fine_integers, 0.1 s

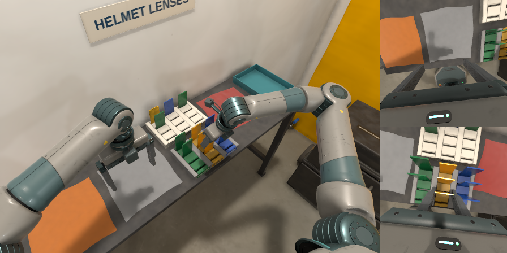R 567 -282 95, 34 0 -94, 0 -100 0, 51. L 577 41 188, 0 0 -100, 0 -100 0, 128. Base. Camera 195 137 829, 50 -42 -76, -64 -77 1
56665,-28197,9487,30930,-23,5431,5053,57739,4112,18777,-31392,5,25,12800,0,0,0

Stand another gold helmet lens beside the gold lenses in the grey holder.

56716,-28200,8767,30934,-15,5447,4683,57721,4121,18810,-31396,6,16,12800,-7,1,-3
